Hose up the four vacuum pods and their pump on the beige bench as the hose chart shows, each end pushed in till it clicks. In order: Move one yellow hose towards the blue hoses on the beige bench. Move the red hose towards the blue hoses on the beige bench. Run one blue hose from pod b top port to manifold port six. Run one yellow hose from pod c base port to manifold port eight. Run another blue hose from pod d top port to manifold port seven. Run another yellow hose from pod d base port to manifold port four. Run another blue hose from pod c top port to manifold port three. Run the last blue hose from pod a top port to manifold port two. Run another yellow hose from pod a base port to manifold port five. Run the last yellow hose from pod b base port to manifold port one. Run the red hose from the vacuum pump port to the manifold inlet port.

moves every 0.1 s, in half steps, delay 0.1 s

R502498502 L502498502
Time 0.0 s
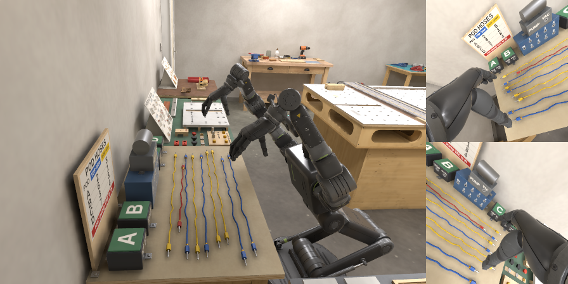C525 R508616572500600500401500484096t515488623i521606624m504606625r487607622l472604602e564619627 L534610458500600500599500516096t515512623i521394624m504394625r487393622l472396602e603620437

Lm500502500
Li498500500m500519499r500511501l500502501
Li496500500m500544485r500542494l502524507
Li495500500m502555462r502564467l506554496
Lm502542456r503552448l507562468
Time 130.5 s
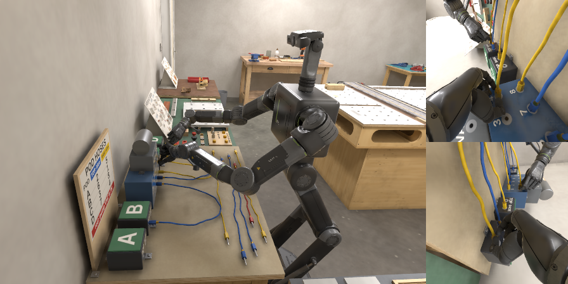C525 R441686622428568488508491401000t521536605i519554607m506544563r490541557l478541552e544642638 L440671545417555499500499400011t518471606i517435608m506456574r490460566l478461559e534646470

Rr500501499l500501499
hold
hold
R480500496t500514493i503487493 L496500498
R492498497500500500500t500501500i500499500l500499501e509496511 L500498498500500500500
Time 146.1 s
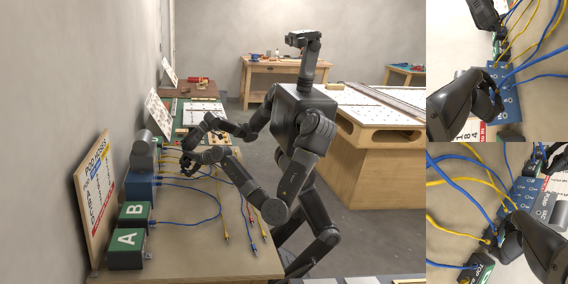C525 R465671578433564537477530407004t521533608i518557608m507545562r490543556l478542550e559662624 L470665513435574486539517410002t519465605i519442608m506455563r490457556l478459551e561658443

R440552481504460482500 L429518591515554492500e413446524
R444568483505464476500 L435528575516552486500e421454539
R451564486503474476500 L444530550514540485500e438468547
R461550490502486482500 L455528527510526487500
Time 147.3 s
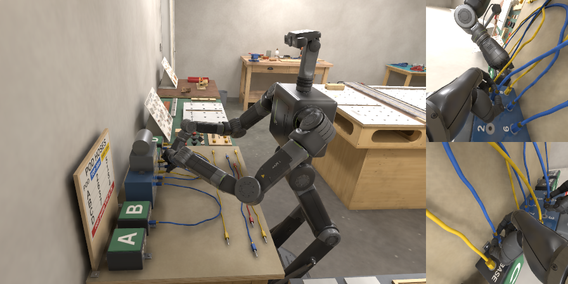C525 R449689573438576520512534407004t519533608i518558608m507546561r490543555l478543549e541654619 L451673533445581521501526403003t518466606i518442608m506454561r490457555l478458550e538646455

hold
R504496498
hold
L502498498
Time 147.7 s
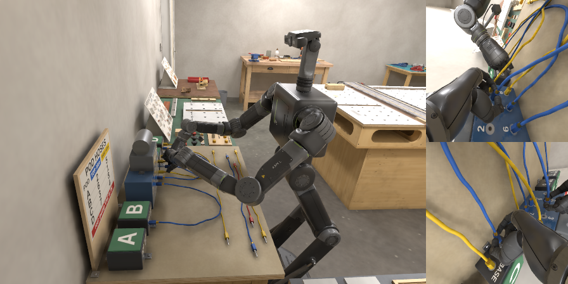C525 R449688573438576520512534407004t519533607i518558608m507545562r490543556l477543550e541654619 L452673533445581521501526403003t518466606i518442608m506454562r490457555l478458550e539647455

hold
hold
R498496496500498502500 L502498498500498502500
R496494496499496506500 L502500500500496504500
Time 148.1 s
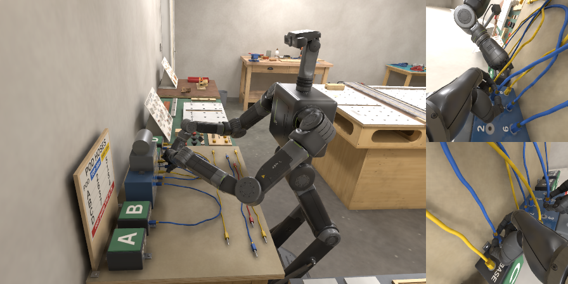C525 R449688573438576520512534407004t519533607i518558608m507545562r490543556l477543550e541654619 L452673533445581521501526403003t517466606i518442608m506454562r490457555l478458550e539647455

R493494495 L498500500500496504500
R490496497 L492500499
R486498496 L486498498
R484498496 L484498498
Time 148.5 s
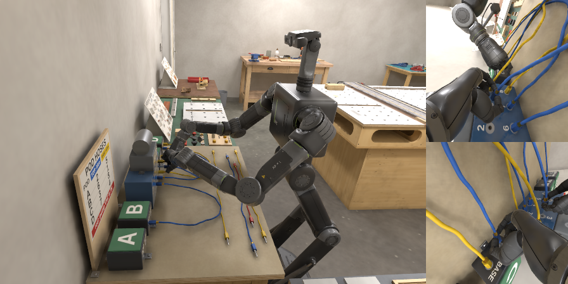C525 R447688572436575519512534407004t519533607i518558608m507545562r490543556l477543550e540653618 L451673533443580520503526403003t517466606i518442608m506454562r490457555l478458550e539647455

L488496499
R496496498
hold
hold
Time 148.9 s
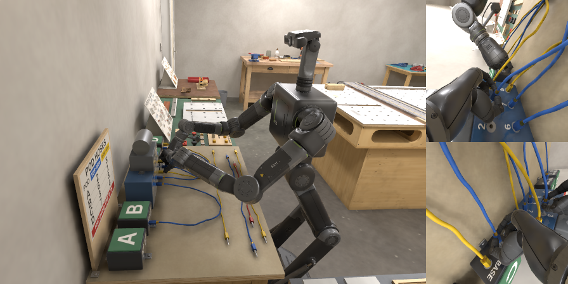C525 R445688572436575519512534407004t519533607i518558608m507545562r490543556l477543550e538653617 L448673533443580520503526403003t518466606i518442608m506454562r490457555l478458550e537646456

hold
hold
R494498497 L494498497
R486498496 L487498494
R482498496500498504500 L483498494500498504500
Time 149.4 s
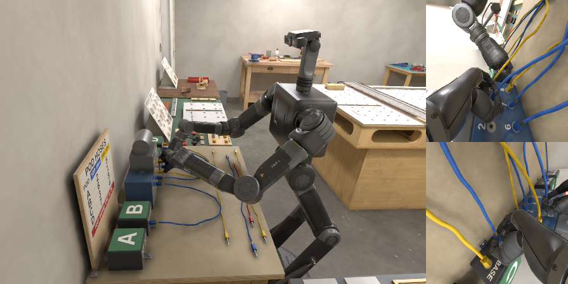C525 R444688572436575519512534407004t519533607i518558608m507545562r490543556l477543550e538653617 L448673533443580520503526403003t518466606i518442608m506454562r490457555l478458550e537646457

R482496498499498508500t499514492i503486491m500500501l501499500 L483498494499496508500t501489494i503512492m500501501r500500501l500501501
R488496499498496514500t498517491i503484490 L489498495498494518500t501487493i503515490
R494494499500494518500t499519489i504482488 L494498497499492526500t500484492i501516489
R500496500499492524500t499522487i504480486 L502498500498490532500t500482490i498518488
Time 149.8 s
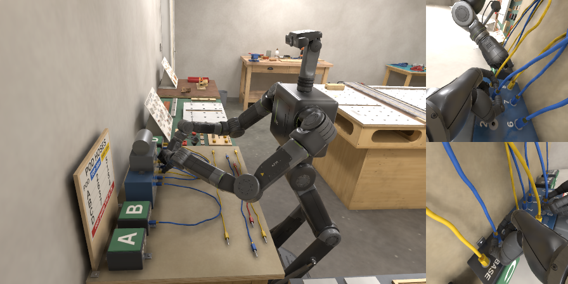C525 R442688572433572518512534407004t520533607i518558608m507545563r490543556l478542550e538652616 L446673532439577518503525403002t520466605i524443607m506455563r490457556l478458551e537646457

R504494498499492528500t500524485i504478484e535520512 L502494498498490534500t501480488i502520485
R504492498497490528500t500526483i505477482 L504492496496490536500t502478486i504522483
R504492496497492526500t500524485i504478484 L503490494498490536500
R502494496498494518500t500520488i504481486m500501499 L503490494499492524500
